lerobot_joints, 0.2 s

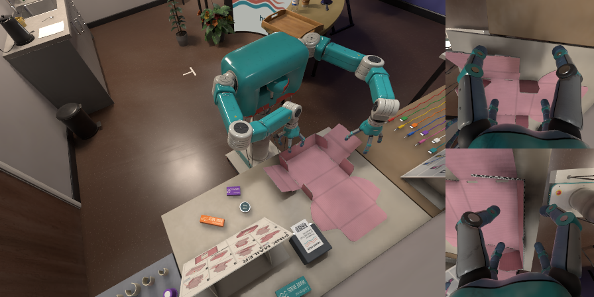R joints 87 41 -82 123 74 -83 -31, 376 -91 106, 21 -1 -98, -66 74 -15, 85, tips 0 -49 123, 49 0 123, 0 49 123, -49 0 123. L joints 82 37 -62 69 83 -95 -85, 569 172 149, 1 0 -100, 66 75 0, 126, tips 0 71 124, 71 0 124, 0 -70 124, -70 0 123. Torso joints 401. Base. Camera 799 -632 1035, -53 21 -82, 51 85 -11
{"right_j1.pos": 87.2, "right_j2.pos": 40.8, "right_j3.pos": -81.9, "right_j4.pos": 122.5, "right_j5.pos": 74.4, "right_j6.pos": -83.2, "right_j7.pos": -31.4, "right_grip.pos": 67, "right_thumb_x.pos": 0.0, "right_thumb_y.pos": -49.2, "right_thumb_z.pos": 123.4, "right_index_x.pos": 49.2, "right_index_y.pos": 0.0, "right_index_z.pos": 123.2, "right_middle_x.pos": 0.0, "right_middle_y.pos": 48.8, "right_middle_z.pos": 123.4, "right_ring_x.pos": -49.2, "right_ring_y.pos": 0.0, "right_ring_z.pos": 123.4, "left_j1.pos": 81.8, "left_j2.pos": 36.7, "left_j3.pos": -62.4, "left_j4.pos": 68.8, "left_j5.pos": 83.2, "left_j6.pos": -95.4, "left_j7.pos": -84.6, "left_grip.pos": 100, "left_thumb_x.pos": 0.0, "left_thumb_y.pos": 70.7, "left_thumb_z.pos": 123.7, "left_index_x.pos": 70.5, "left_index_y.pos": 0.0, "left_index_z.pos": 123.7, "left_middle_x.pos": 0.0, "left_middle_y.pos": -69.7, "left_middle_z.pos": 123.6, "left_ring_x.pos": -69.7, "left_ring_y.pos": 0.0, "left_ring_z.pos": 123.4, "t1.pos": 401.2, "forward.pos": 0.0, "left.pos": 0.0, "turn_left.pos": 0.0}

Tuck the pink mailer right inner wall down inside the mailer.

{"right_j1.pos": 87.7, "right_j2.pos": 38.0, "right_j3.pos": -79.5, "right_j4.pos": 107.8, "right_j5.pos": 84.5, "right_j6.pos": -82.3, "right_j7.pos": -45.6, "right_grip.pos": 68, "right_thumb_x.pos": 0.0, "right_thumb_y.pos": -49.7, "right_thumb_z.pos": 123.5, "right_index_x.pos": 49.5, "right_index_y.pos": 0.0, "right_index_z.pos": 123.2, "right_middle_x.pos": 0.0, "right_middle_y.pos": 49.1, "right_middle_z.pos": 123.4, "right_ring_x.pos": -49.6, "right_ring_y.pos": 0.0, "right_ring_z.pos": 123.5, "left_j1.pos": 83.7, "left_j2.pos": 31.7, "left_j3.pos": -63.1, "left_j4.pos": 61.4, "left_j5.pos": 82.6, "left_j6.pos": -94.7, "left_j7.pos": -90.3, "left_grip.pos": 84, "left_thumb_x.pos": 0.0, "left_thumb_y.pos": 59.1, "left_thumb_z.pos": 123.2, "left_index_x.pos": 59.5, "left_index_y.pos": 0.0, "left_index_z.pos": 123.3, "left_middle_x.pos": 0.0, "left_middle_y.pos": -58.5, "left_middle_z.pos": 123.1, "left_ring_x.pos": -57.7, "left_ring_y.pos": 0.0, "left_ring_z.pos": 123.0, "t1.pos": 401.2, "forward.pos": 0.0, "left.pos": 0.0, "turn_left.pos": 0.0}
